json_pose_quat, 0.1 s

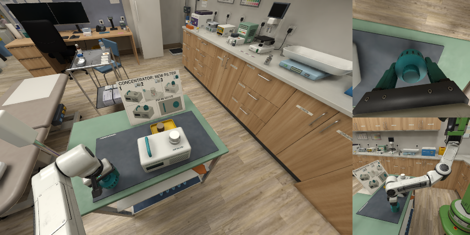R 791 360 66, 0 0 -100, -25 97 0, 69. Camera 512 158 655, 59 -32 -74, -47 -88 0
{"arm": {"position": [0.791, 0.360, 0.066], "rotation": [0.000, 0.126, -0.992, -0.001], "gripper": 0.069}}

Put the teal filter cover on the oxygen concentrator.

{"arm": {"position": [0.791, 0.345, 0.122], "rotation": [0.000, 0.203, -0.979, -0.001], "gripper": 0.059}}
